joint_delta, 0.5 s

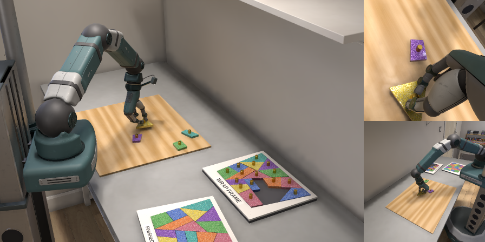R joints -67 60 72 68 -155, 302 494 36, 34 13 -93, -66 -67 -33, 5, tips 20 22 126, 21 43 117, 5 40 64. Torso joints 628. Base. Camera 302 -1335 985, 8 88 -46, 99 -11 -4

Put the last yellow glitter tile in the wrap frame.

R605373677378729495t501507499i498495497m500500500 B500500500
